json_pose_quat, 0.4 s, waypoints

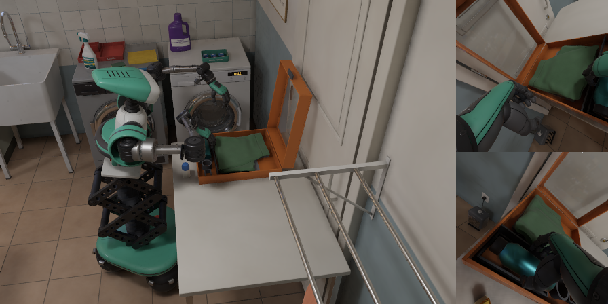R 411 87 61, -3 -2 -100, 100 4 -3, 61, tips 15 10 124, 21 83 125, 4 90 126, -13 83 122, -28 85 109. L 515 261 203, 0 -1 -100, -84 54 -1, 31, tips 15 -24 124, 21 -70 125, 4 -70 125, -12 -70 121, -28 -72 109. Base. Camera 370 -1726 1418, 7 78 -62, 99 -10 -1
{"right": {"position": [0.411, 0.087, 0.061], "rotation": [0.002, -0.693, -0.721, 0.018], "gripper": 0.061, "thumb": [0.015, 0.010, 0.124], "index": [0.021, 0.083, 0.125], "middle": [0.004, 0.090, 0.126], "ring": [-0.013, 0.083, 0.122], "little": [-0.028, 0.085, 0.109]}, "left": {"position": [0.515, 0.261, 0.203], "rotation": [0.002, 0.478, -0.878, 0.005], "gripper": 0.031, "thumb": [0.015, -0.024, 0.124], "index": [0.021, -0.070, 0.125], "middle": [0.004, -0.070, 0.125], "ring": [-0.012, -0.070, 0.121], "little": [-0.028, -0.072, 0.109]}, "base": [0.000, 0.000, 0.000]}

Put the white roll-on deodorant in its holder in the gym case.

{"right": {"position": [0.412, 0.087, 0.080], "rotation": [0.003, -0.692, -0.722, 0.020], "gripper": 0.058, "middle": [0.004, 0.083, 0.125], "little": [-0.028, 0.086, 0.109]}, "left": {"position": [0.515, 0.260, 0.203]}}
